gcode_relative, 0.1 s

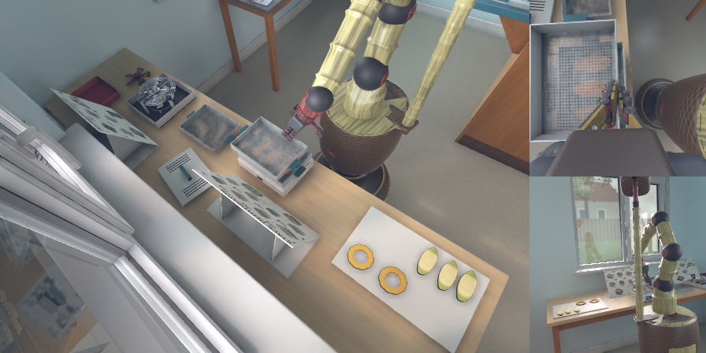R 408 -56 895, 10 -43 -90, -99 -14 -4, 3. Base. Camera 851 485 1780, -25 -45 -86, -76 64 -11

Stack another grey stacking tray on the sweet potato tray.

G91 G1 X-3.1 Y2.0 Z-3.8 A0.2 B-0.7 C0.0 S0.1
